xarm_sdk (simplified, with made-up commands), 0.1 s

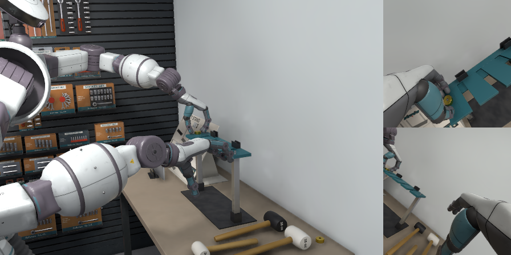R 563 -423 301, 55 15 -82, 79 21 57, 119, tips 21 -14 152, 30 130 154, 6 130 155. L 766 175 292, -1 0 -100, -100 6 1, 36, tips 21 -30 153, 30 -87 154, 6 -85 155. Base. Camera 114 -1455 693, 35 91 -22, 93 -37 -4
right.set_servo_cartesian([563.0, -422.8, 301.0, 145.2, -0.1, 104.9])
right.set_gripper_position(850)
right.move_thumb(21.3, -13.6, 151.9)
right.move_index(29.9, 129.6, 153.6)
right.move_middle(5.8, 130.3, 154.5)
left.set_servo_cartesian([765.9, 175.2, 291.5, 179.5, -0.2, -93.7])
left.set_gripper_position(256)
left.move_thumb(21.0, -30.2, 152.8)
left.move_index(30.2, -87.4, 154.4)
left.move_middle(6.0, -85.3, 154.8)
base.move(0.0, 0.0, 0.0)

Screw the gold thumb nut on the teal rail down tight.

right.set_servo_cartesian([563.1, -422.9, 301.0, 145.1, -0.1, 104.9])
right.move_thumb(21.2, -13.5, 151.9)
right.move_index(30.0, 129.5, 153.6)
right.move_middle(5.7, 130.2, 154.5)
left.set_servo_cartesian([766.5, 174.9, 290.9, 179.9, 0.2, -76.4])
left.set_gripper_position(245)
left.move_thumb(20.9, -30.4, 152.8)
left.move_index(30.2, -85.3, 154.4)
left.move_middle(6.0, -85.3, 154.9)
base.move(0.0, -0.1, 0.0)
